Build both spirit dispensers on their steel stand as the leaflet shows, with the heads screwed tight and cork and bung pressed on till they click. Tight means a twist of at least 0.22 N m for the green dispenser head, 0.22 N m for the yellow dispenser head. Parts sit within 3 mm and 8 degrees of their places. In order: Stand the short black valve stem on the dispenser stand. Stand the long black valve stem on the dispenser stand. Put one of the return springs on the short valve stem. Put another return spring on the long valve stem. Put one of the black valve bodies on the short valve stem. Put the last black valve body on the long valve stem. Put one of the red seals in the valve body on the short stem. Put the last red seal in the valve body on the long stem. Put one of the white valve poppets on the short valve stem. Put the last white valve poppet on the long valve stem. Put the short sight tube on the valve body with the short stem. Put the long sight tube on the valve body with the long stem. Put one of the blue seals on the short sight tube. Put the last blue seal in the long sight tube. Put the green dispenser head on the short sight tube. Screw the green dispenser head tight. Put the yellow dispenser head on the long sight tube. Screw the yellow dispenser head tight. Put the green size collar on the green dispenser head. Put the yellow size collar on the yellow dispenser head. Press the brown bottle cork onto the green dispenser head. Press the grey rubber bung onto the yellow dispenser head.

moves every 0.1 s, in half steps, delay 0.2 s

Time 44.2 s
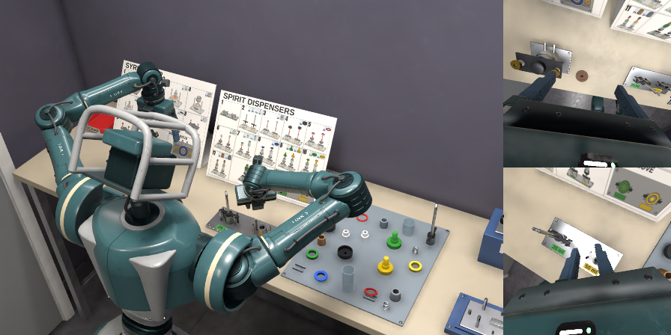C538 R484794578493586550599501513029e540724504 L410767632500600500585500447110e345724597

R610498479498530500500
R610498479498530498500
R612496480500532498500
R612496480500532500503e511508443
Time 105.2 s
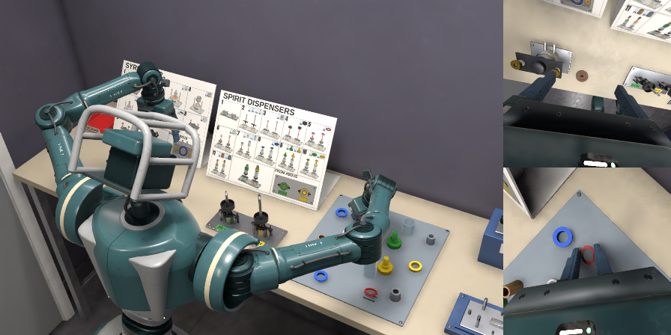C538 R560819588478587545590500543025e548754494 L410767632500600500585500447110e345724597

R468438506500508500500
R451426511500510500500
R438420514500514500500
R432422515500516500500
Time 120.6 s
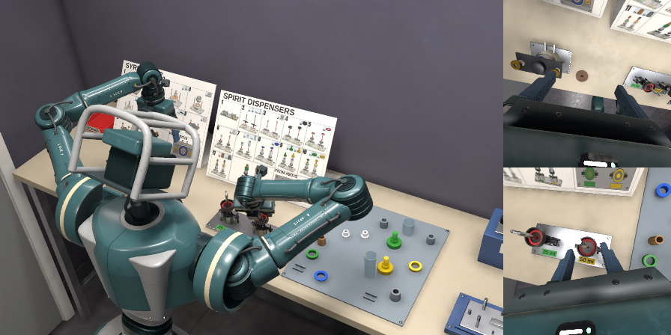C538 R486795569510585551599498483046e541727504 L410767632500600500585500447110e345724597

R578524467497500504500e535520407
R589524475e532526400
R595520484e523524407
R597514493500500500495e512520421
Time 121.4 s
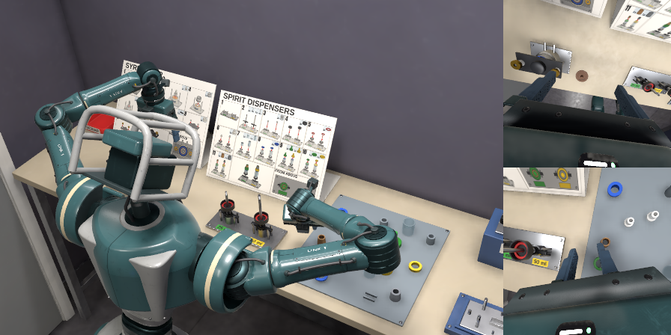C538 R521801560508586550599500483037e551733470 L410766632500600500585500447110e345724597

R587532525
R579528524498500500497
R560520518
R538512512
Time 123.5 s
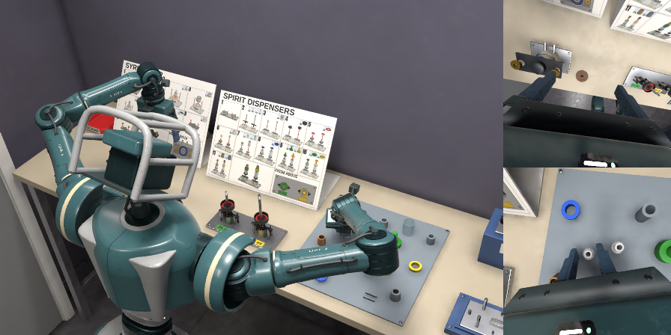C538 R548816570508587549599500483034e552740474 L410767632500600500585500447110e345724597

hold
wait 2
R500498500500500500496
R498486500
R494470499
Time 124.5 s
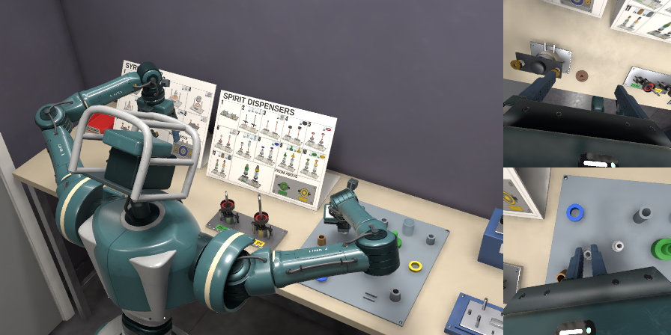C538 R545811569508587549598500483015e552738472 L410767632500600500585500447110e345724597

R407460475
R407460475
R404464479e496472522
R403466483e493470537
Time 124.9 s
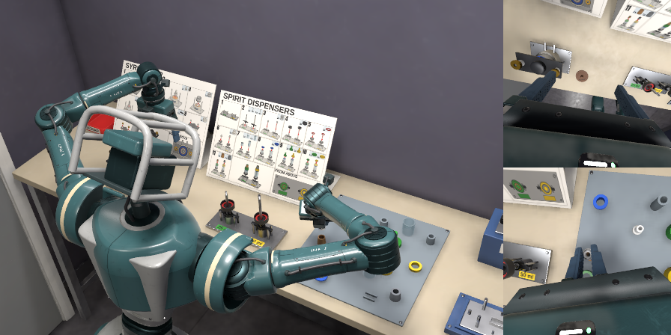C538 R527801564509586549598500482015e551734470 L410767632500600500585500447110e345724597

R402472491e487468556
R400480499e481468574
R398488508e471470592
R398490519e461474602
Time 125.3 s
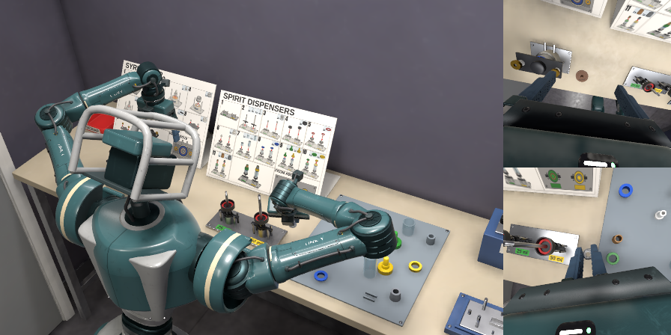C538 R506794561509587549598500482015e549728479 L410767632499600500585500447110e345724597

R402488530e451476604
R408484541e442476599
R416478553e437478589
R422472562e436482577
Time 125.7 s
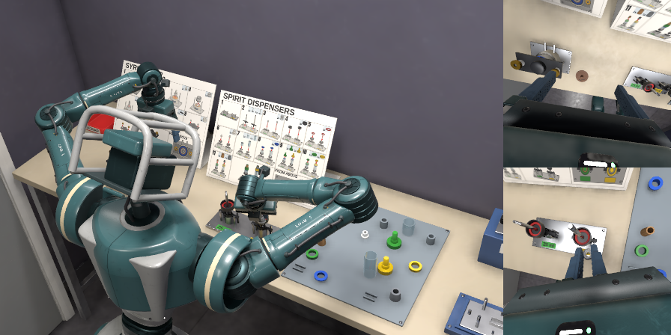C538 R484791564509587549598500483015e541722500 L410767632499600500585500447110e345724597

R430468566502500500500e436484565
R437470563e440488555
R452476548
R469486531
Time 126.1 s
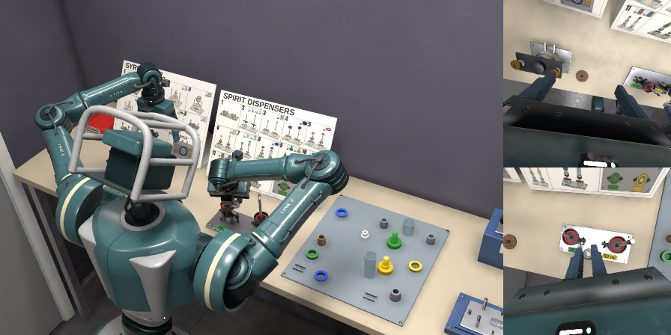C538 R466785577509587549598500482015e527717518 L410767632499600500585500447110e345724597

R487494516
hold
hold
hold
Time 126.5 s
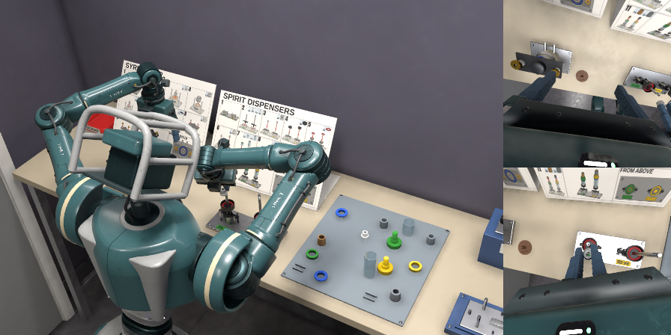C538 R459782585509587549598500482015e519716525 L410767632500600500585500447110e345724597

R504500509
R506502520498500500500
R506504522
R504504519
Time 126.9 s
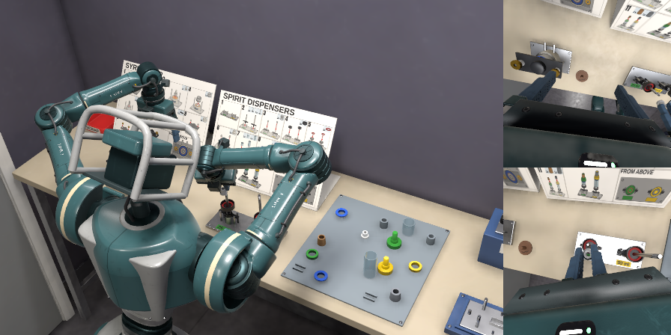C538 R459782585509587549598500483015e519717525 L410767632500600500585500447110e345724597

R504504513
R501506506500500500500
R500508502
R500510502
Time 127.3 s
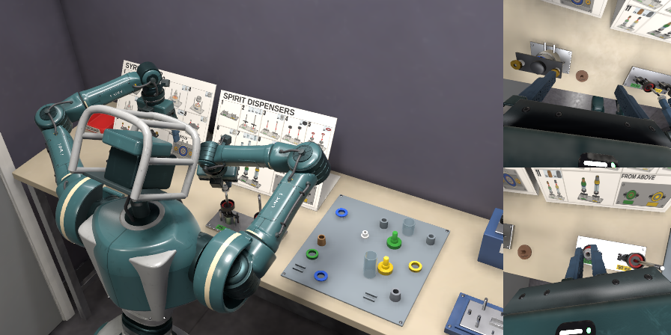C538 R460783589509587548598500483015e519718526 L410767632500600500585500447110e345724597

R500512500
R500514500
R500518500
R500522500
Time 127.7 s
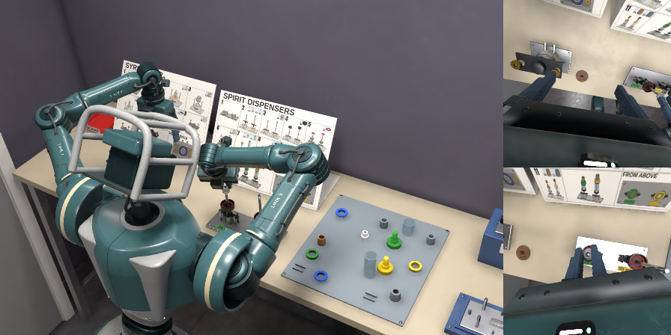C538 R460785590509587548598500482015e519719526 L410767632500600500585500447110e345724597

R500530500
R500540498
R500546498e496518509
R498542500
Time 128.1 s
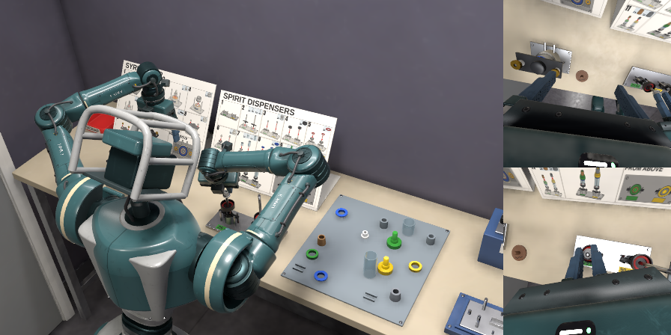C538 R460790590509587548598500482015e519722528 L410767632500600500585500447110e345724597

R498530500
R500516500
hold
R500502500
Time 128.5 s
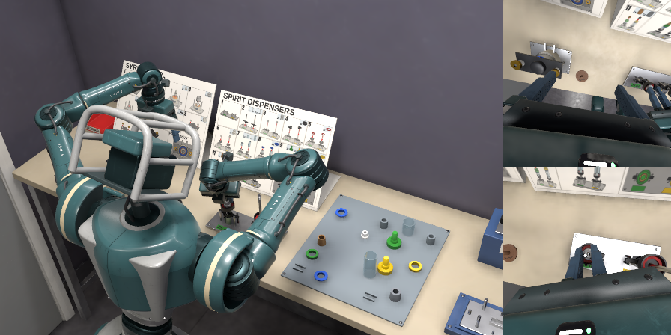C538 R460798590509587548598500482015e518726530 L410767632500600500585500447110e345724597

hold
hold
R500502500500500500513
hold
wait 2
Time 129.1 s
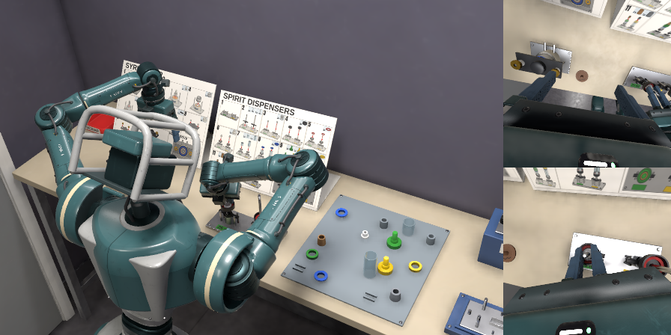C538 R460799590509587549598500482018e518726530 L410767632500600500585500447110e345724597

R500498500
hold
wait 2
R500486492
R498472481
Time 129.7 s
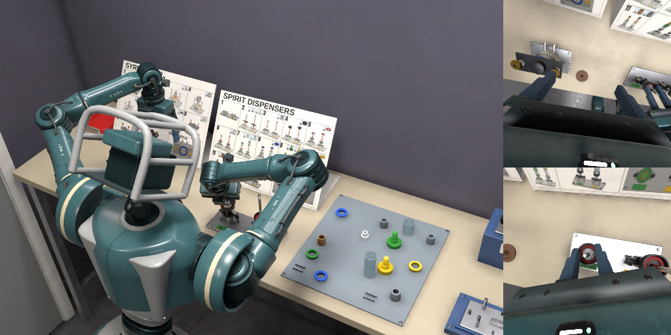C538 R460799590509587549598500482028e518726530 L410767632500600500585500447110e345724597

R502468462
R513474444
R540492434
R566510434e561494439
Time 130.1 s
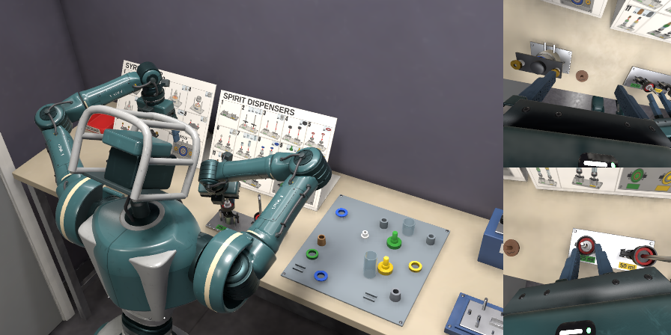C538 R460794584509587549598500482028e520723527 L410767632500600500585500447110e345724597

R578520434e570500426
R582520437498500500503e569508418
R587520442e570514406
R591520451500500500500e563520396
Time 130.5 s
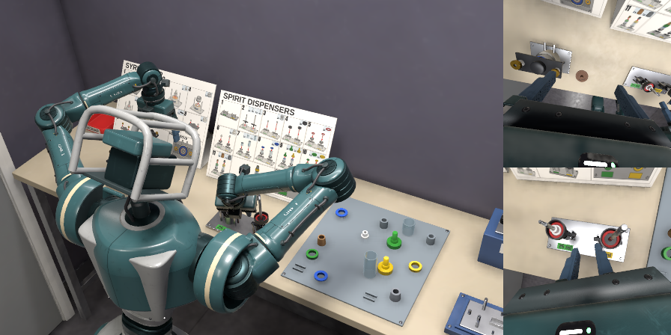C538 R475796569509587549598500482028e532722515 L410767632500600500585500447110e345724597

R595520462e557524389
R600520471e545526389
R604520480e531524394
R606518489500500500500e519522404
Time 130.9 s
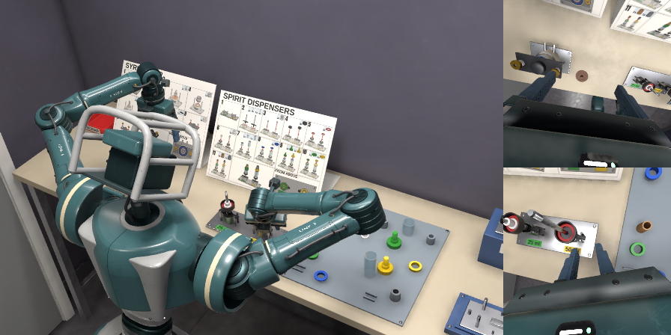C538 R495800559509587549598500483031e546726492 L410767632500600500585500447110e345724597

R604516498e515532415
R605516505e509540433
R606518511e503526456
R606516519500500498503
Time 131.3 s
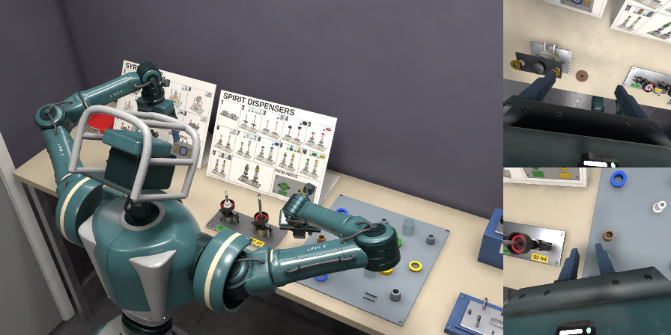C538 R518804557508587549599500483031e551732470 L410767632500600500585500447110e345724597

R606514523
R604514523
R602514522
R596514521
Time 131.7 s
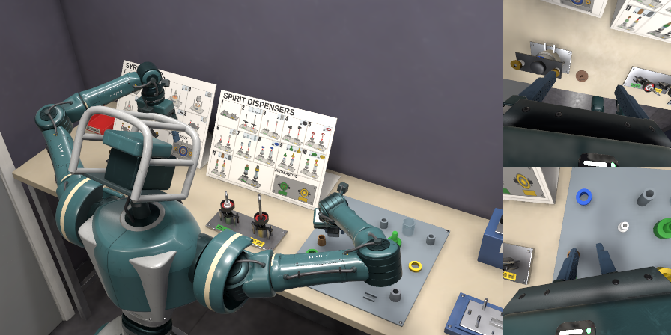C538 R542807561509587549599500483034e551737464 L410767632500600500585500447110e346724597

R572510516
R547504511
R521502506
R506500501
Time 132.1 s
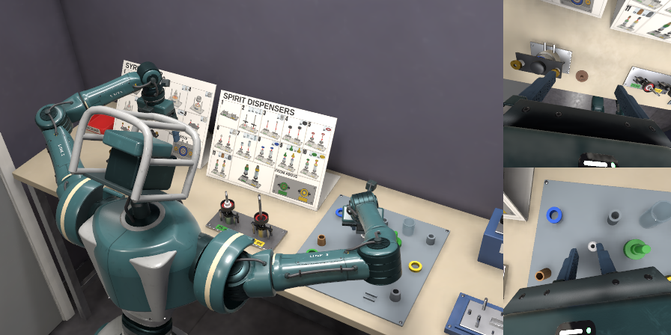C538 R560810565508587549599500483034e552739466 L410767632500600500585500447110e346724597

hold
hold
R501504506
R504512513e500496520
R502520513
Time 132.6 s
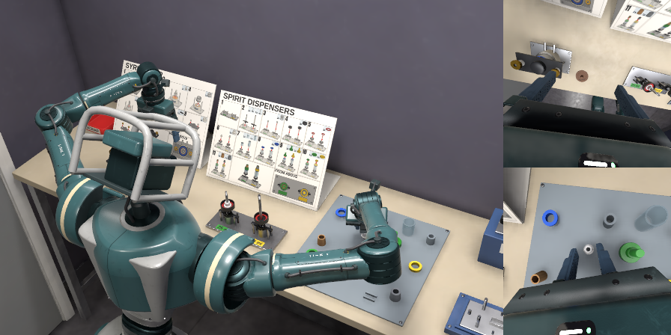C538 R562810566509587549599500483034e552739467 L410767632500600500585500447110e346724597

R500524508
R501524504
R500518502
R500510500
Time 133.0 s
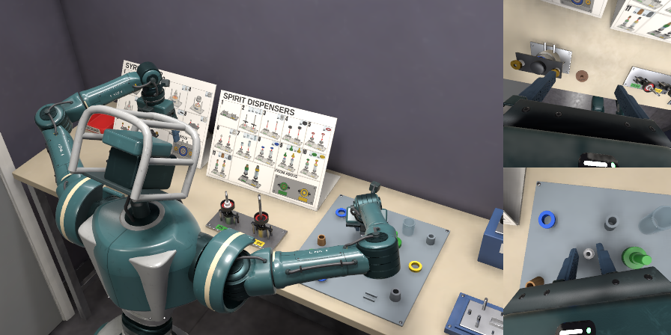C538 R562815568509587549598500483034e552739471 L410767632500600500585500447110e345724597

hold
hold
R500500500500498500478
hold
hold
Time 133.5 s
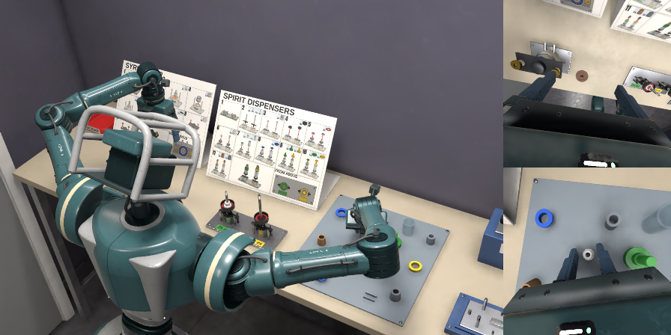C538 R562816568509587549599500483034e552740472 L410767632500600500585500447110e345724597

hold
hold
hold
R500496500500500500496
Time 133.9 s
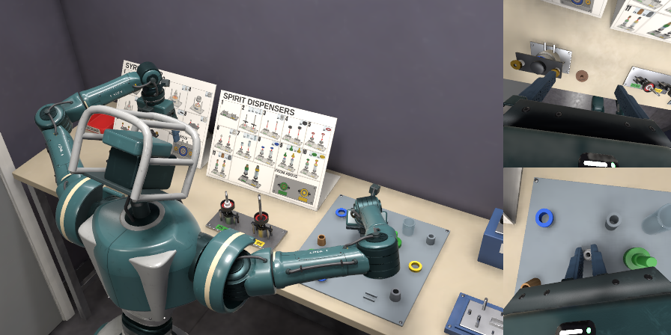C538 R562816568508587549599500484015e552740471 L410767632500600500585500447110e345724597

R498484500
R494472499
R473462491
R449458480
R430460474
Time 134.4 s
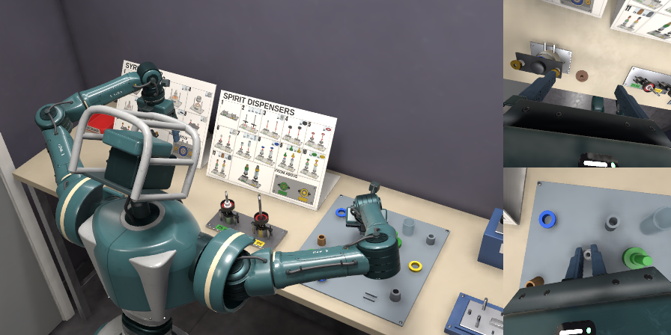C538 R562813568508586550599500484015e552739470 L410767632500600500585500447110e345724597

R415464475
R409462484e496478491
R408460492
R409458498
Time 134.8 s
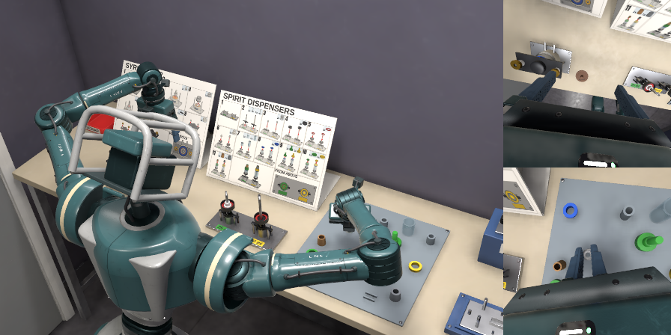C538 R547804563509586550599499484015e551737464 L410767632500600500585500447110e345724597

R410456500
R408456502
R408458502e491462543
R410458500
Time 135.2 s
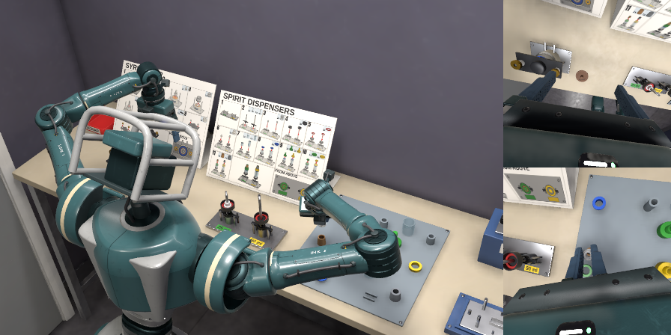C538 R527795562509587549599499483015e550731467 L410767632500600500585500447110e346724597

R410456500
R409456504
R411456509e471450562
R417456518e462448566
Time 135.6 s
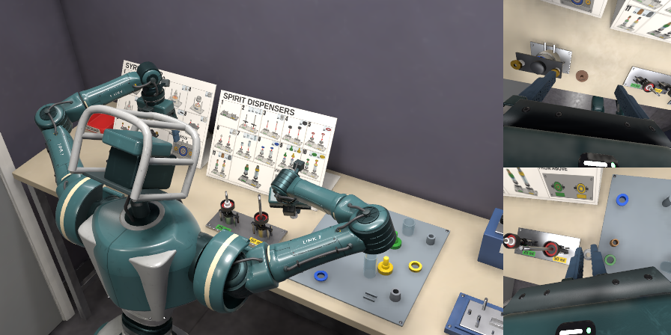C538 R507786562509587549599499484015e548723477 L410767632500600500585500447110e345724597

R427456528e461456564
R447466528e468470549
R469480520
R487490512
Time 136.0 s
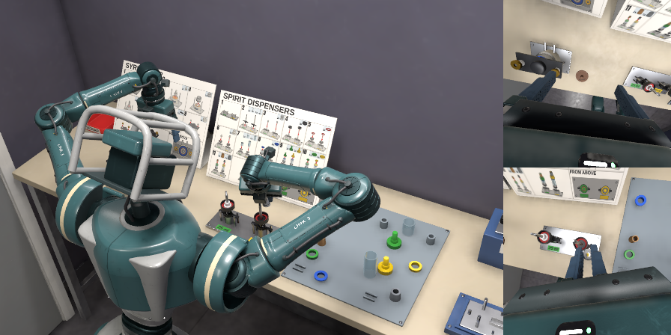C538 R489776566509587549599499484015e540712491 L410767632499600500585500447110e345724597

R497496504502500500500
hold
hold
R502502511
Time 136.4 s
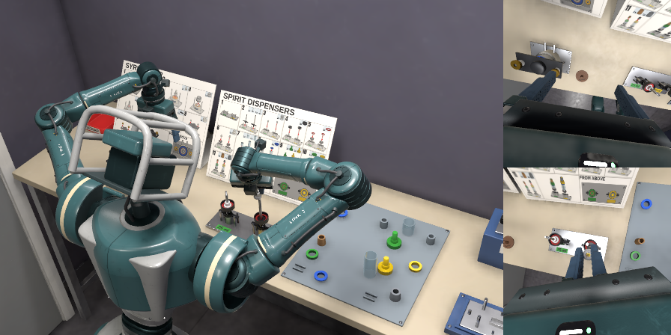C538 R485773569508587549599500484015e538710495 L410767632500600500585500447110e345724597

R504502521
R504504523
R504506521500500502500
R503506515
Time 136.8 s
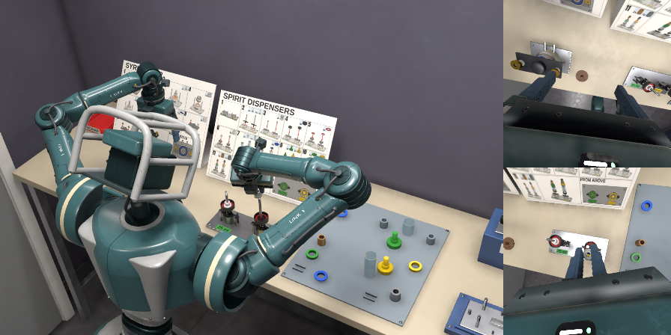C538 R485773571508587549599500484015e537711497 L410767632500600500585500447110e345724597

R501508506
R500508502
R500510500
R500512500
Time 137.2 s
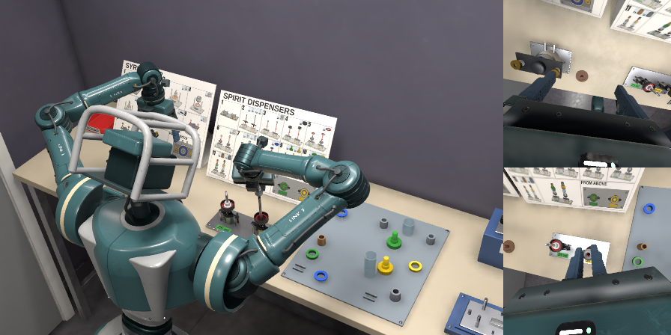C538 R485775574508587549599501484015e537712499 L410767632500600500585500447110e345724597

R500514500
R500518500
R500522500
R500534500
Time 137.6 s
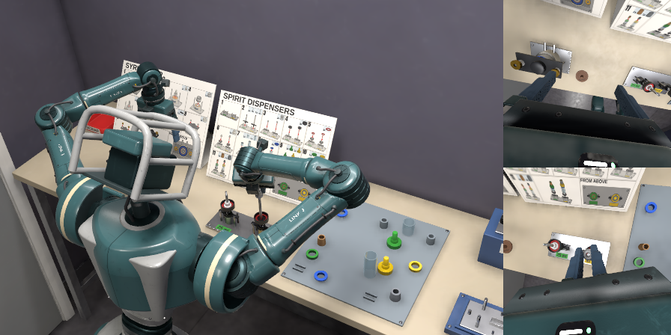C538 R485777574508587549599501484015e537713499 L410767632500600500585500447110e345724597

R500548498e499514514
R500558498
R500560500
R500558500
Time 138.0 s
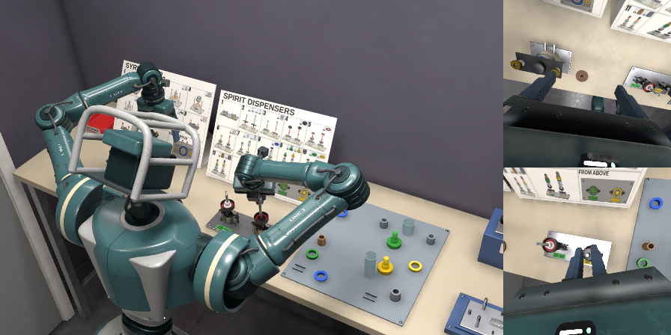C538 R486785574508587549599501484015e538716502 L410767632500600500585500447110e345724597

R498550500
R498534500
R500516500
R502506500
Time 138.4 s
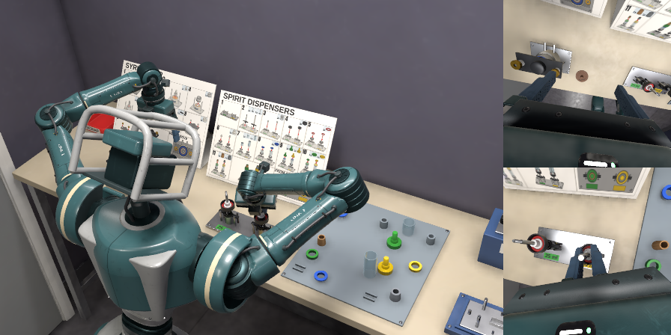C538 R485797574508587549599501484015e538723506 L410767632500600500585500447110e345724597

hold
hold
R500502500498500500513
hold
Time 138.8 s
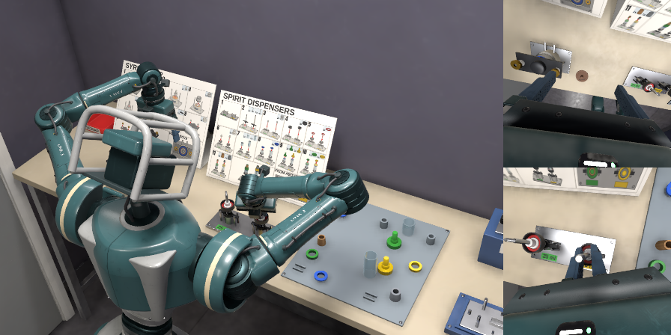C538 R485799574508587549599501484015e539724506 L410767632500600500585500447110e345724597

hold
hold
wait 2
R500484492e500484492
R498470479e502476482
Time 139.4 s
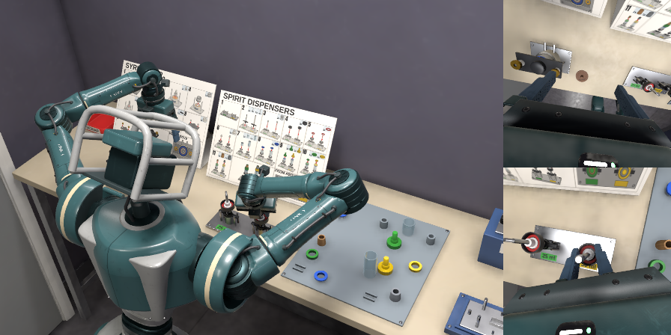C538 R485800574508587549599500484028e538724507 L410767632500600500585500447110e345724597

R503468464e511478465
R514474450500500500504e518486451
R547490450e533502427
R578508458500500500506e541518406
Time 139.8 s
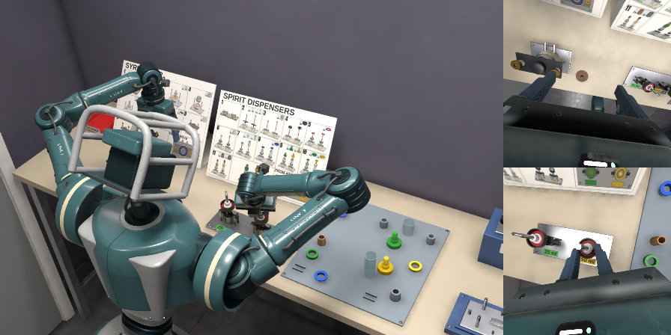C538 R486795570508587549599500484028e539720503 L410767632500600500585500447110e345724597

R595516474e538528402
R602514488500500500504e529530408
R607512495e518528418
R606512499500500498503e514532427
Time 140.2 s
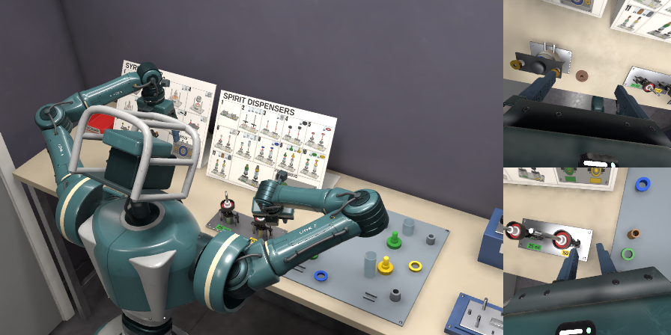C538 R500795561508587549599500484034e547723484 L410767632500600500585500447110e345724597

R608512501e510540439
R608512501500502500503e506534450
R608512499e502524460
R608512499500500500503
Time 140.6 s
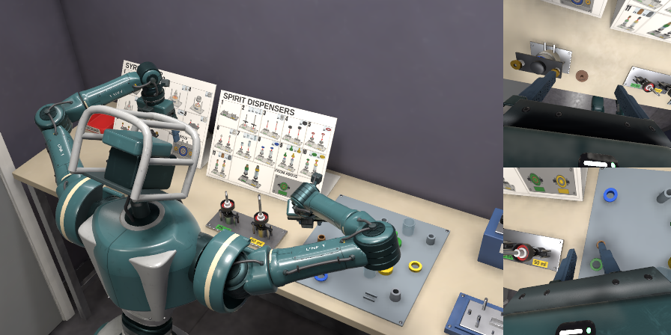C538 R524797560508587549599500484041e550731467 L410767632500600500585500447110e345724597

R608512501
R608512501500500498503
R607512503
R607514507
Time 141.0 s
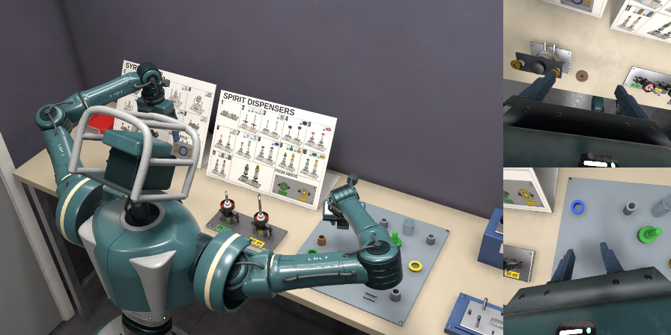C538 R548800560508587549599501483047e551735460 L410767632500600500585500447110e345724597

R606516511
R605518515
R602518518498500498500
R595518523
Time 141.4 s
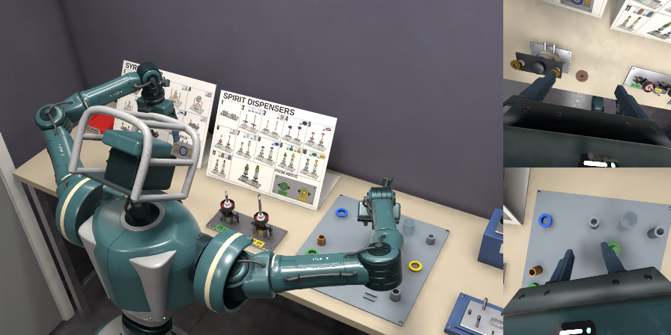C538 R572803562508587550599501483050e551738463 L410767632500600500585500447110e345724597

R571514520
R544510513
R521506506
hold
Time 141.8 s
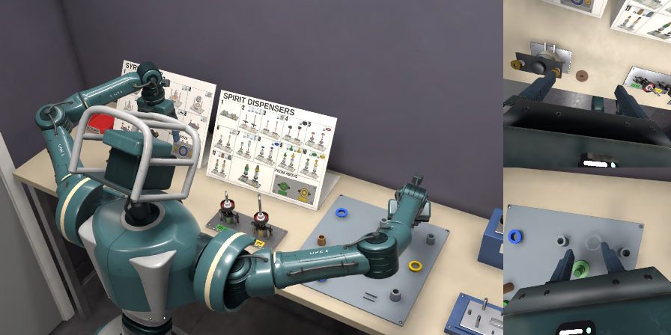C538 R591807566508587549599500483050e552742474 L410767632500600500585500447110e345724597

hold
hold
R499508506
R500516512
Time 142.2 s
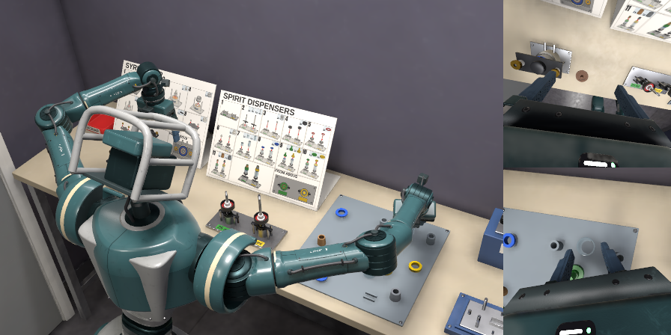C538 R594808567508587549599500483050e552743477 L410767632500600500585500447110e345724597

R499526514
R500530512
R499528506
R500522502e499506506
